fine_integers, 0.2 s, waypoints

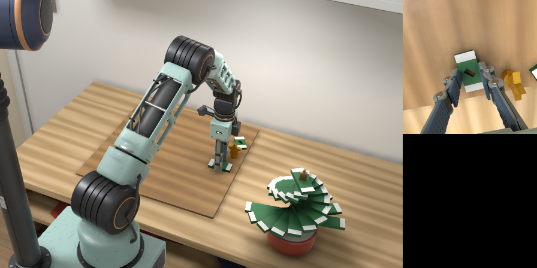R 597 -53 33, 0 0 -100, 100 6 0, 33. Base. Camera -583 -447 1105, 73 29 -61, 39 -92 4
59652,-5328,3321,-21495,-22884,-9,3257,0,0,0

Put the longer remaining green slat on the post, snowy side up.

59627,-5372,3769,-21498,-22890,-15,2280,8,1,-1
